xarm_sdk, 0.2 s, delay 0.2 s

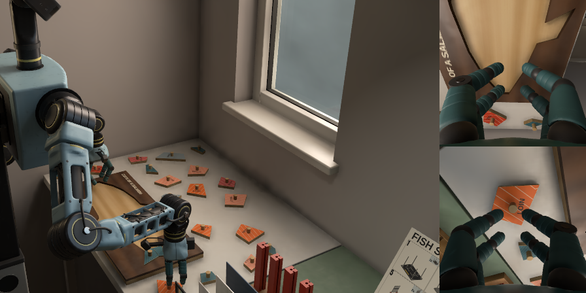R 285 -355 874, 0 0 -100, 41 91 0, 23, tips 19 -20 131, 19 20 131, -19 19 131, -19 -20 131. L 288 219 905, 0 0 -100, -100 0 0, 23, tips 19 20 131, 19 -20 131, -19 -20 131, -19 19 131. Base. Camera -288 -1410 1872, 50 74 -44, 84 -54 3
right.set_servo_cartesian([285.4, -355.5, 874.1, -180.0, 0.3, 155.5])
right.set_gripper_position(178)
right.move_thumb(18.7, -19.7, 131.4)
right.move_index(18.6, 19.9, 131.1)
right.move_middle(-18.6, 19.4, 130.7)
right.move_ring(-18.6, -19.7, 130.7)
left.set_servo_cartesian([287.9, 219.0, 904.7, -179.8, 0.0, -89.8])
left.set_gripper_position(177)
left.move_thumb(18.6, 19.8, 131.1)
left.move_index(18.6, -19.7, 131.1)
left.move_middle(-18.6, -19.7, 131.1)
left.move_ring(-18.6, 19.5, 131.0)
base.move(0.0, 0.0, 0.0)

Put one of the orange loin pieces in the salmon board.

right.set_servo_cartesian([286.5, -355.3, 861.9, -180.0, 0.3, 155.5])
right.set_gripper_position(177)
right.move_thumb(18.7, -19.6, 131.4)
right.move_index(18.6, 19.8, 131.1)
right.move_middle(-18.6, 19.5, 130.6)
right.move_ring(-18.6, -20.3, 130.8)
left.set_servo_cartesian([287.7, 218.8, 904.7, -179.8, 0.0, -89.8])
left.set_gripper_position(179)
left.move_thumb(18.6, 19.2, 131.1)
left.move_index(18.6, -19.3, 131.3)
left.move_middle(-18.6, -19.3, 131.3)
left.move_ring(-18.6, 19.2, 131.3)
